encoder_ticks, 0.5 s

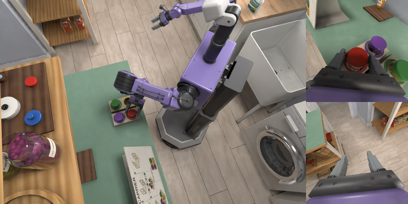R joints 47 87 112 112 82 24 -16, 546 -334 910, 68 40 -62, 51 -86 0, 60. L joints 116 18 21 125 56 98 157, 328 342 842, -5 81 -59, 100 7 1, 69. Torso joints 753. Base. Camera 41 633 2039, 16 -34 -93, -87 -49 3
2587,3034,3325,3327,2984,2319,1861,60,3363,2257,2291,3467,2687,3162,3830,69,753,0,0,2048

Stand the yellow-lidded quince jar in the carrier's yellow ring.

2588,3033,3325,3328,2978,2321,1866,60,3552,2320,2198,3543,2688,3128,3727,69,752,0,0,2048
